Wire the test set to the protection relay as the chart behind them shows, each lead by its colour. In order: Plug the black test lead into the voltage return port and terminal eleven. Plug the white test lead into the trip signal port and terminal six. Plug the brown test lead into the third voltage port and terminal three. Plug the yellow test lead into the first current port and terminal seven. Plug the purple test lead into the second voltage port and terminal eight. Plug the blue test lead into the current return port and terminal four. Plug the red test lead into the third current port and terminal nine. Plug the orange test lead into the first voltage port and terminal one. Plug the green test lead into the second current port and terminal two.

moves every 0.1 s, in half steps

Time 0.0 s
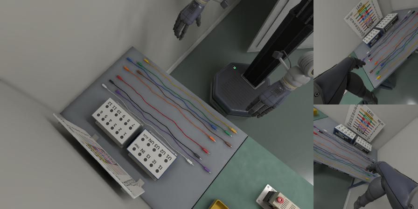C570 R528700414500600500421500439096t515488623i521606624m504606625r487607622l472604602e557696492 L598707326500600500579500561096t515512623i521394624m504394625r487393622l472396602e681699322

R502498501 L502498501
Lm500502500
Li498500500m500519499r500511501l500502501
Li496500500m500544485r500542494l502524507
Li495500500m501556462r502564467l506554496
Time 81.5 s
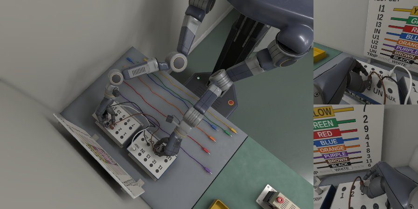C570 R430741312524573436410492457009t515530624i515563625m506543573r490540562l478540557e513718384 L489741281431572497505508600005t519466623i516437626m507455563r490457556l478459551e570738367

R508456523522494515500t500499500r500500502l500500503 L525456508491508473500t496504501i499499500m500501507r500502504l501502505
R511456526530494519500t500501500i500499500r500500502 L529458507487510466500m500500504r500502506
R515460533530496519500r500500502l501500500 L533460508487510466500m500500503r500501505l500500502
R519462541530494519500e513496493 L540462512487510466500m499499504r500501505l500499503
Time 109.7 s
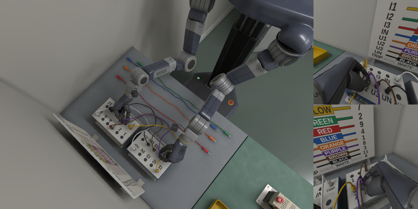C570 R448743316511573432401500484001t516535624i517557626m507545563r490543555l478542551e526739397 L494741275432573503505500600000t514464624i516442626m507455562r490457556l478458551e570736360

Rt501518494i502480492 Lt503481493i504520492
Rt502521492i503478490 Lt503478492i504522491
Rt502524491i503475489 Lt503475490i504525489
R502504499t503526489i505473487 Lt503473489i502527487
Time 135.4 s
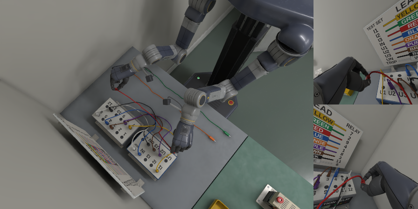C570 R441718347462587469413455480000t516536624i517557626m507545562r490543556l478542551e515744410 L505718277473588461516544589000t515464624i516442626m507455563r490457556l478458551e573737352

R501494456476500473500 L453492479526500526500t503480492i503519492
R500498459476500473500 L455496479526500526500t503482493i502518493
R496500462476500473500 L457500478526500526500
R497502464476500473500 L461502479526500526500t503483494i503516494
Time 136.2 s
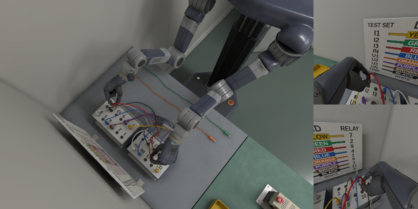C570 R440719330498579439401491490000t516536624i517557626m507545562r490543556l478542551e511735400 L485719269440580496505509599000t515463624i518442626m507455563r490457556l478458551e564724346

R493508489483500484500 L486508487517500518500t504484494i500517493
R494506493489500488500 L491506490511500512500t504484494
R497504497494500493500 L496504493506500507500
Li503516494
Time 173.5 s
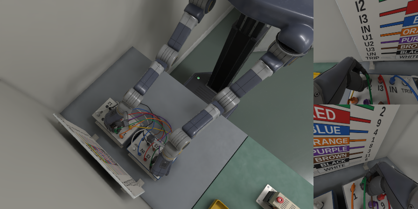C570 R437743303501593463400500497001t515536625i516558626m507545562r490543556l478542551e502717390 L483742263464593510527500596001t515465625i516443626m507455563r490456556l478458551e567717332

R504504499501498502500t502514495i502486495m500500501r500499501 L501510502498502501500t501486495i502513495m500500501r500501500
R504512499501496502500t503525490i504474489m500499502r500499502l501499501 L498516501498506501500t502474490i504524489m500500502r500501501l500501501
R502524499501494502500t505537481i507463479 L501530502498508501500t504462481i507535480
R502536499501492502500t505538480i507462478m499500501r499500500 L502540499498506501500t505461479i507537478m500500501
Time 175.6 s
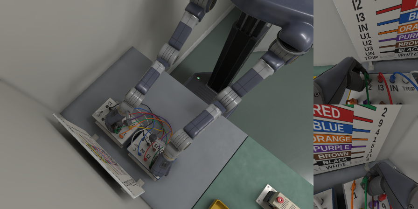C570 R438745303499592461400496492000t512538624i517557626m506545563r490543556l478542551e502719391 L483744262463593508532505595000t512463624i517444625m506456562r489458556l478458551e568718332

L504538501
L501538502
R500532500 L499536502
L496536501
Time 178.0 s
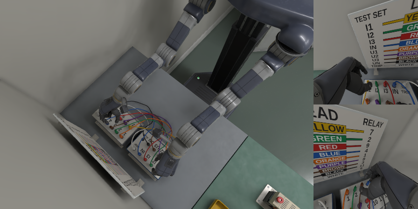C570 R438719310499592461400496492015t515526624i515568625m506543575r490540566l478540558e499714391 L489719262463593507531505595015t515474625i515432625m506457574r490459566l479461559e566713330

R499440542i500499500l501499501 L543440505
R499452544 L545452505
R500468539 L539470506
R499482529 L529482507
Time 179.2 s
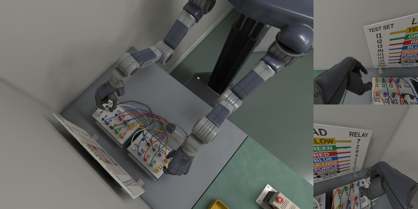C570 R437707320500592461400496492014t515526624i515568625m506543575r490540566l479539559e496713393 L500707263463593507531505595015t515474625i515432625m506457574r490459566l479460559e568713328

hold
hold
hold
hold
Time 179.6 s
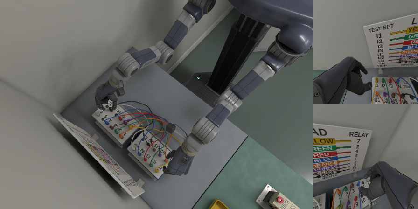C570 R437707320500592461400496492014t515526624i515568625m506543575r490540566l479539559e496713393 L500707263463593507531505595015t515474625i515432625m506457574r490459566l479460559e568713328

done
